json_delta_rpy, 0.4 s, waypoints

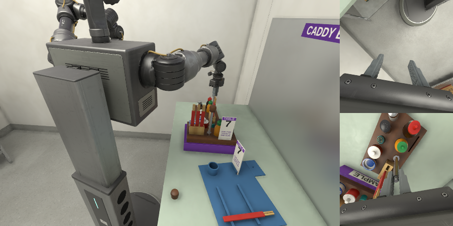R 688 -344 1019, 0 0 -100, 90 -44 0, 13. L 409 239 1220, 0 0 -100, -86 51 0, 60. Base. Camera -428 -483 1507, 78 35 -51, 41 -91 0

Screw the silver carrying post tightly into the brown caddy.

{"right": {"position": {"x": -0.4, "y": -0.9, "z": -0.5}, "rotation": {"roll": 0.1, "pitch": 0.0, "yaw": 0.0}, "grip": 0.00}, "left": {"position": {"x": -0.2, "y": -0.5, "z": 0.1}}, "base": {"forward": -0.1, "left": 0.0, "turn_left": 0.0}}
